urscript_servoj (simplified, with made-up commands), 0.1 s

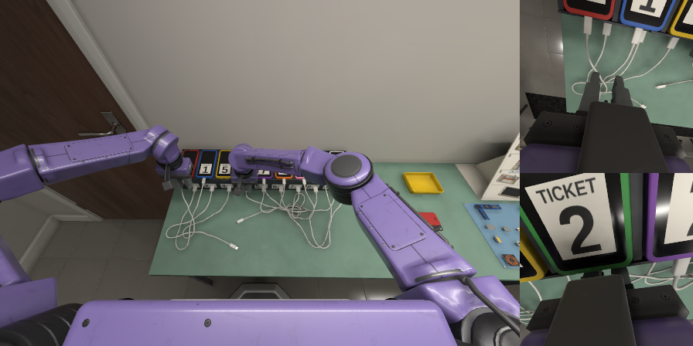R joints 81 -6 63 54 -60 -76 82, 528 56 839, 0 -1 -100, -1 -100 1, 16. L joints 107 55 55 106 71 81 -157, 481 263 951, -1 0 -100, -1 -100 0, 22. Torso joints 832. Base. Head 0 55. Camera 123 0 1537, 57 0 -82, 0 -100 0
right: servoj([1.4188, -0.1060, 1.0982, 0.9377, -1.0545, -1.3187, 1.4296])
right: rq_move(210)
left: servoj([1.8672, 0.9682, 0.9665, 1.8578, 1.2448, 1.4102, -2.7343])
left: rq_move(195)
set_torso([0.832])
set_base([0.000, 0.000, 0.0000])
set_head([-0.0004, 0.9613])

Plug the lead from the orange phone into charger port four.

right: servoj([1.4132, -0.1109, 1.1015, 0.9254, -1.0453, -1.3268, 1.4227])
right: rq_move(174)
left: servoj([1.8664, 0.9667, 0.9668, 1.8561, 1.2455, 1.4100, -2.7346])
set_base([0.000, 0.000, 0.0003])
